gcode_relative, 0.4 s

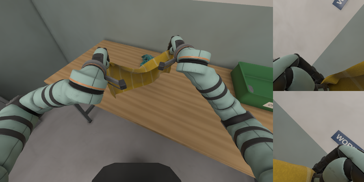R 586 -151 302, 67 -2 -74, 74 -2 67, 0, tips 13 32 105, 18 44 106, 4 45 107. L 498 116 301, 67 6 -74, -74 -7 -67, 0, tips 14 -29 105, 17 -41 105, 4 -39 106. Base. Head 0 42. Camera 151 0 543, 63 0 -77, 0 -100 0

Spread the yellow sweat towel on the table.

T1 G91 G1 X0.6 Y-0.5 Z-0.4
T2 G91 G1 X0.6 Y-0.5 Z-0.2 A0.0 B0.0 C0.0 S0.4
M100 (base) -29.2 -111.5 8.5
